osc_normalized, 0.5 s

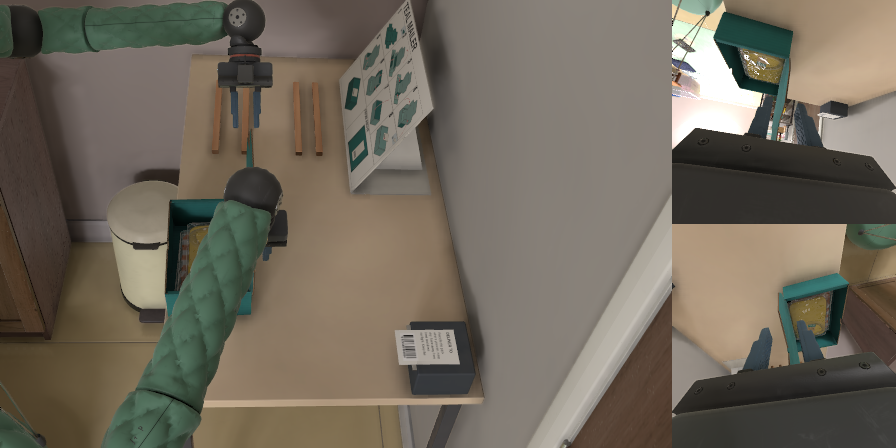R 748 0 1031, 1 26 -97, -100 5 0, 36. L 764 376 1004, -3 -70 -71, 100 -4 0, 32. Camera 678 -882 2097, 16 65 -74, 99 -14 8

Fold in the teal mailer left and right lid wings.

[0.013, 0.053, -0.212, -0.005, 0.035, 0.011, 0.45, 0.016, -0.168, -0.155, 0.010, 0.039, -0.008, 0.43]
